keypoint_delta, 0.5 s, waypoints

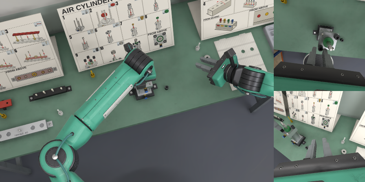R 230 1183 476, -65 57 51, 62 0 79, 19. L 2 1216 406, 0 100 0, 98 0 21, 19. Camera 1373, 0 95 30, 100 0 0

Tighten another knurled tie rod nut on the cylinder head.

R500500500 L501507501470501529530501470
